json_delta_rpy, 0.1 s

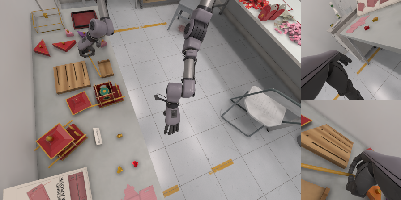R 135 -472 840, 0 0 -100, 12 -99 0, 0, tips 15 36 108, 21 52 109, 5 45 63, -12 42 56, -27 38 55. L 609 -15 814, 0 0 -100, -100 0 0, 96, tips 15 12 123, 26 -105 124, 5 -106 125, -16 -106 122, -40 -102 103. Base. Camera 806 -202 1570, -41 13 -90, 10 99 10

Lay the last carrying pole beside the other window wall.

{"right": {"position": {"x": 10.3, "y": -9.2, "z": 2.4}, "rotation": {"roll": 0.4, "pitch": -0.4, "yaw": 3.6}}}
